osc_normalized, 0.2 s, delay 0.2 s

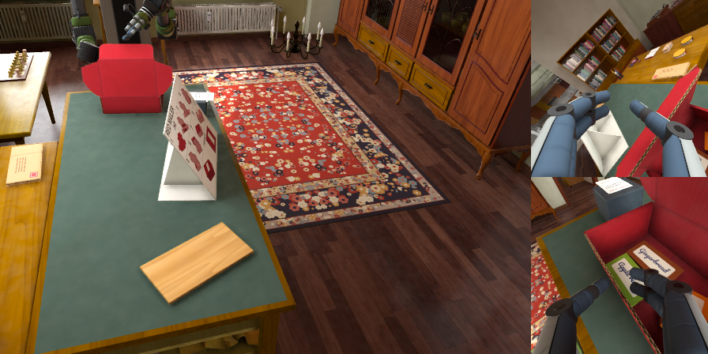R 606 -31 68, 47 62 -63, 78 -62 -3, 27, tips 0 -23 145, 12 22 147, -12 21 146. L 688 -40 322, 84 -52 -15, -43 -48 -76, 27, tips 0 23 146, 12 -21 146, -12 -21 146. Base. Camera 2459 -90 942, -74 29 -61, 32 95 6

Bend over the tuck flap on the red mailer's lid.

[0.000, 0.000, 0.000, 0.000, 0.000, 0.000, 0.56, 0.000, 0.000, 0.000, 0.000, 0.000, 0.000, 0.000, 0.000, 0.000, -0.089, 0.002, -0.028, 0.219, -0.066, -0.020, 0.57, 0.000, 0.000, 0.000, 0.000, 0.000, 0.000, 0.000, 0.000, 0.000, 0.000, 0.000, 0.000]
